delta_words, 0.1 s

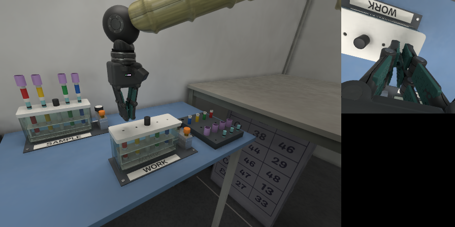R -122 193 432, 0 100 0, -82 0 -58, 8. Camera 1244, 2 40 92, 100 -6 0

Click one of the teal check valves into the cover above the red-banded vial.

R left 12 down 16 near 4 tipaway 0 close 8
